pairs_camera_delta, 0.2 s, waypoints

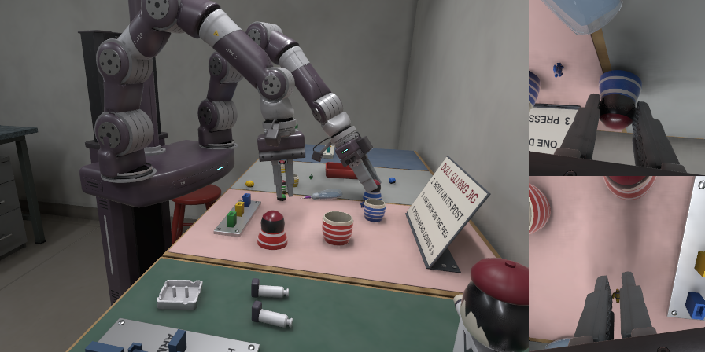R 44 31 756, 9 96 27, -100 9 3, 13. L 274 20 885, 51 86 -4, 49 -25 84, 36. Base. Camera 324, 1 -95 -30

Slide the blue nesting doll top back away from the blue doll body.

R: position x=+7 y=-38 z=-22 rotation rx=-3.2 ry=+2.7 rz=-8.9 grip=-3 | L: position x=+0 y=+2 z=+8 rotation rx=-0.4 ry=+0.5 rz=+0.2 grip=-1 | base forward=+0 left=+0 turn_left=+0.0
